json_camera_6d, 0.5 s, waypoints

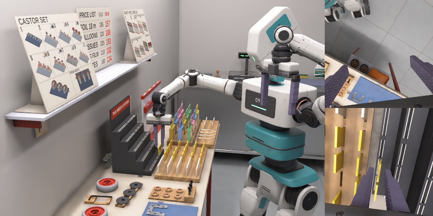R -16 196 1965, 1 96 28, -98 -5 20, 22. L 418 -5 1331, 1 96 28, 45 24 -86, 128. Base. Camera 807, -1 -96 -27
{"right": {"position": [-0.016, 0.196, 1.965], "rotation": [-0.211, 0.271, -0.939, -0.978, -0.052, 0.204], "gripper": 0.022}, "left": {"position": [0.418, -0.005, 1.331], "rotation": [0.893, -0.130, 0.431, 0.450, 0.243, -0.859], "gripper": 0.128}, "base": [0.000, 0.000, 0.000]}

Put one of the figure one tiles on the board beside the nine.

{"right": {"position": [0.041, 0.181, 1.932], "rotation": [-0.211, 0.274, -0.938, -0.978, -0.050, 0.205], "gripper": 0.022}, "left": {"position": [0.418, -0.005, 1.331], "rotation": [0.893, -0.130, 0.431, 0.450, 0.243, -0.859], "gripper": 0.128}, "base": [-0.001, 0.000, 0.000]}
